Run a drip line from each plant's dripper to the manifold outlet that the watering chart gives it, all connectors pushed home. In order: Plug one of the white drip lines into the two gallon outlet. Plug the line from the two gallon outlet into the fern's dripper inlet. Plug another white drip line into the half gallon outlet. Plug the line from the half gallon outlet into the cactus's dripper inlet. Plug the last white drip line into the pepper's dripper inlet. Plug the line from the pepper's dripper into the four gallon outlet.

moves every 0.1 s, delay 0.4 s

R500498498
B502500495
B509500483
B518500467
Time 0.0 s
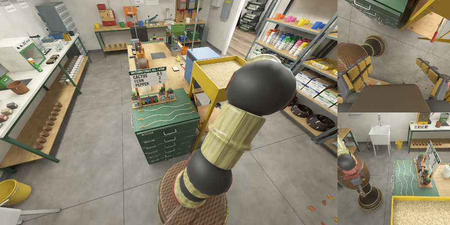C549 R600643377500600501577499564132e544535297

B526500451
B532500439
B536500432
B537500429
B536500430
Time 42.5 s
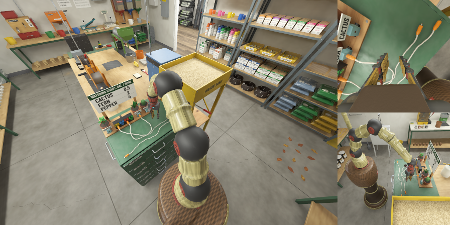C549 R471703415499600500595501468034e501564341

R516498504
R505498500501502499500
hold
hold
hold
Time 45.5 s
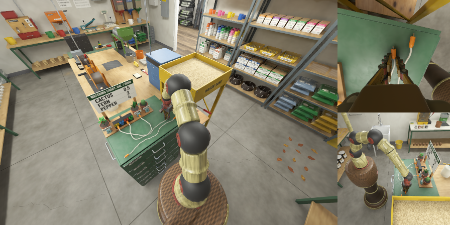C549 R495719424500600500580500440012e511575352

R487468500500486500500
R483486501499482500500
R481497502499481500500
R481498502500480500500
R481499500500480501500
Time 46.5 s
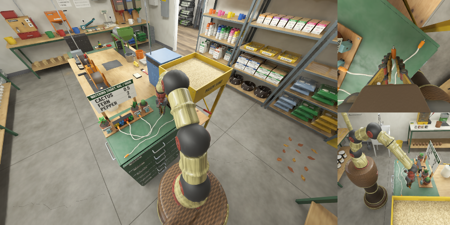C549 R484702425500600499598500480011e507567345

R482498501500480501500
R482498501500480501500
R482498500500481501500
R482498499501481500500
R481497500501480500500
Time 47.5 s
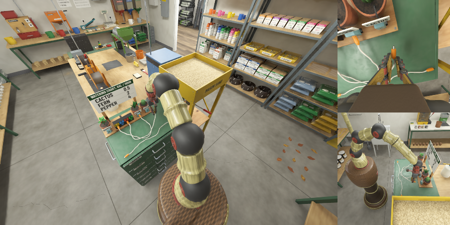C549 R464702427500600500587500549011e498571347

R496512503
R500502499501500500500
R501497498
hold
hold
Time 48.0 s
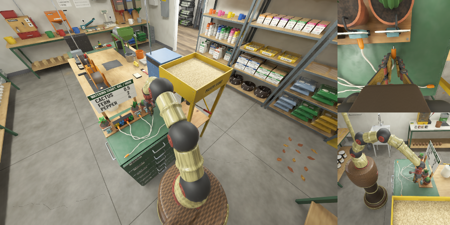C549 R457711430500600499577501564011e493579352

R496499505500498500500
R493499509500496500500
R492499510500496500500
R494498508
R496497505501499500500
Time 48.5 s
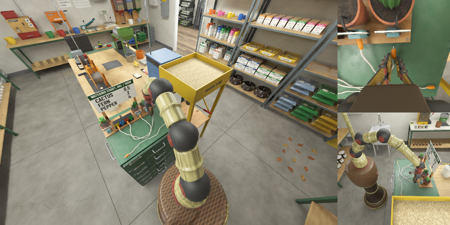C549 R456712431500600500577500564011e492580352

R497497502
R497497502
R497497503501499501500
R497497504
R497496504
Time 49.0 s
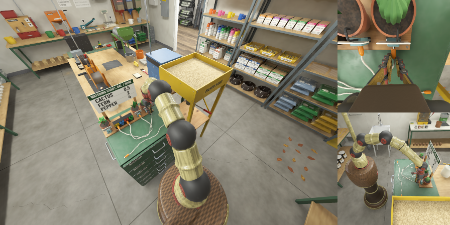C549 R453712435500600500574500568011e490584354

R496496505502501501500
R495495506
R494495507
R494495507
R494494508503500502500
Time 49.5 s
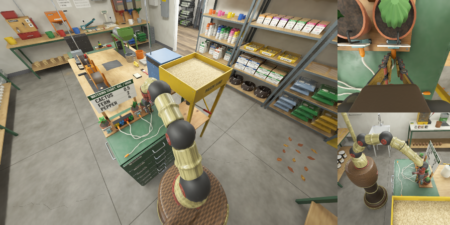C549 R452711437500600500573500568011e489585356

R493494509
hold
hold
R496495505502500501500
R499497501501500501500
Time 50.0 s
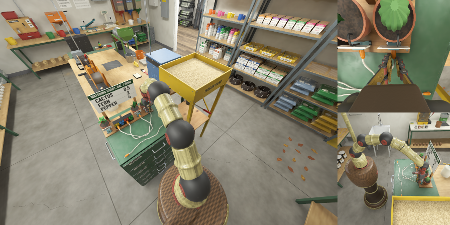C549 R450711438500600500573500568011e488587358

R501499499501500500500
R502499497500500500500
hold
R502500497
hold
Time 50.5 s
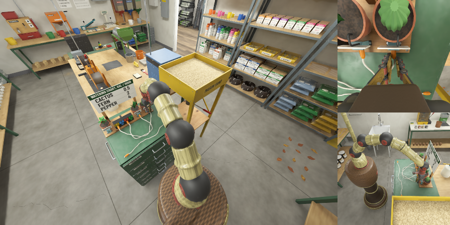C549 R450712438500600499573500568011e488587358

hold
R501499498500500500515
hold
R500498499
R501497498500500500523
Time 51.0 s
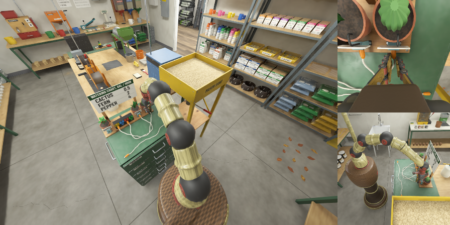C549 R451712437500600500573500568011e489586356

R502488494500499500500
R503478487500497500500
R499474475500492500500
R495480463500486500500
R490489458500483500500
R487496457500481499500
R486499458499481499500
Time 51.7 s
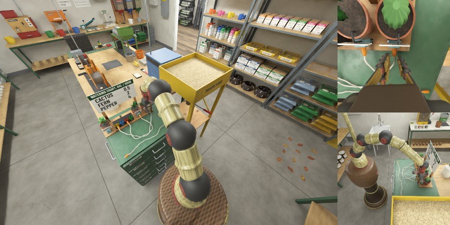C550 R452708434500600500572500569027e491582353

R487499458499481500500
R488498459499481501500
R488498457500481500500
R488498458500481500500
R487499458499480500500
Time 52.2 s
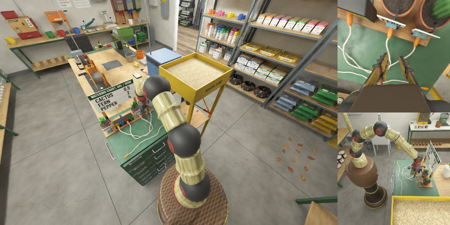C549 R447703415500600500548499588034e489570342

R487498459499480500500
R488499459499481500500
R489498459499481500500
R489498458499481501500
R488498458499481501500
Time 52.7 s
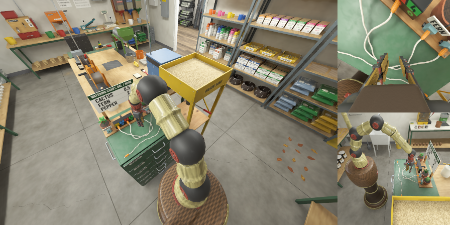C549 R440703394500600501515499599034e486563330

R488498459499481500500
R488498459499481500500
R489499459499481500500
R489499459499481501500
R489498459499481501500
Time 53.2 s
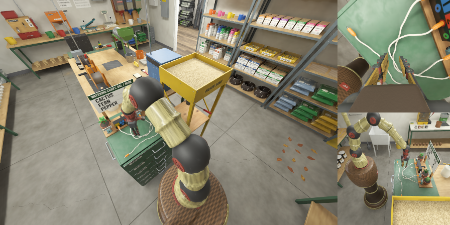C549 R433703372500600501480499598034e484558319

R489498460499481500500
R489498462500482500500
R491499468500485501500
R494498476499489501500
R498499487499494500500
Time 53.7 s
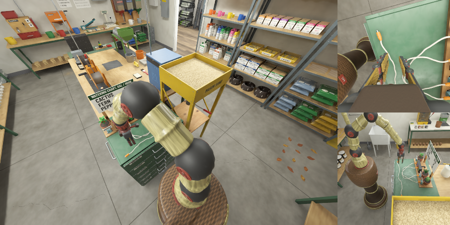C549 R427703351500600500447500585034e482554308

R500498497499498500500
hold
hold
hold
hold
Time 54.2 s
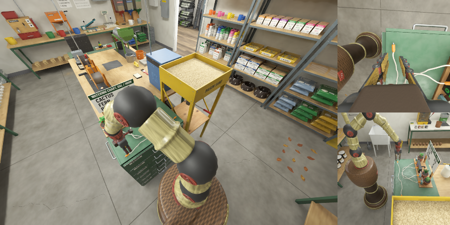C549 R422703337500600501429500570034e480553302

R502498499
hold
R503499500
hold
R502498500
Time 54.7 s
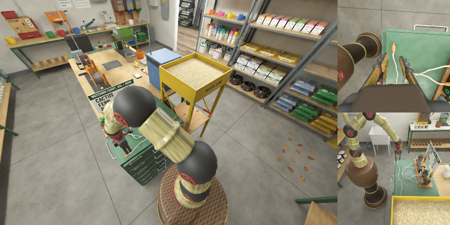C549 R422703336500600500429500570034e480553302

hold
R501503499
R501514499
R501524499500499500500
R500530500
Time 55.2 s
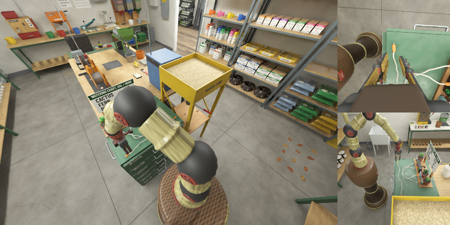C549 R422703336500600500429500570034e480553302

R500528500
R502522499
R502512499500500501466
R502504499
R502500500
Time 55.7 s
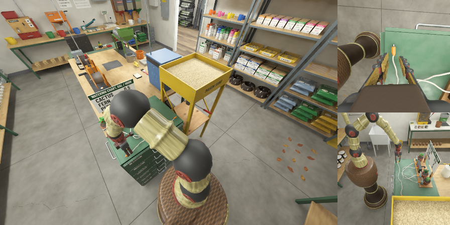C549 R422714336501600500428501570034e475558305

hold
hold
hold
hold
hold
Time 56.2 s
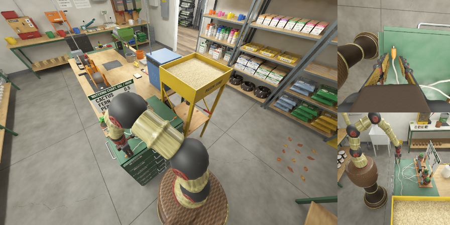C549 R422719336500600500428500570029e472562307

hold
R502487500
R501474500
R498460502501503500500
R496456504500507500500
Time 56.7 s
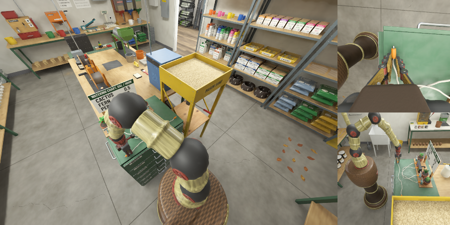C549 R422719336500600500428500570012e472562307

R492467507500512500500
R488484510500517500500
R486496512500519499500
R485498512500519500500
R486499511500519500500
